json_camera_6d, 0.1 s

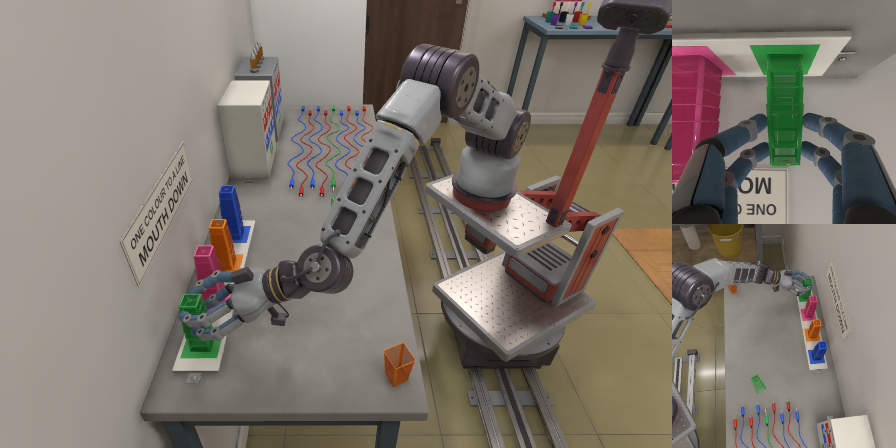R -246 153 752, -91 31 26, -1 63 -78, 37, tips 19 -25 147, 18 28 147, -18 25 147, -18 -24 146. Base. Camera 680, 0 -79 -61
{"arm": {"position": [-0.246, 0.153, 0.752], "rotation": [0.405, 0.714, 0.571, -0.006, 0.626, -0.780], "gripper": 0.037, "thumb": [0.019, -0.025, 0.147], "index": [0.018, 0.028, 0.147], "middle": [-0.018, 0.025, 0.147], "ring": [-0.018, -0.024, 0.146]}, "base": [0.000, 0.000, 0.000]}

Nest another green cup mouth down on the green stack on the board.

{"arm": {"position": [-0.246, 0.154, 0.752], "rotation": [0.406, 0.714, 0.570, -0.006, 0.626, -0.780], "gripper": 0.039, "thumb": [0.019, -0.027, 0.147], "index": [0.018, 0.030, 0.147], "middle": [-0.018, 0.027, 0.147], "ring": [-0.018, -0.026, 0.146]}, "base": [0.000, 0.000, 0.000]}
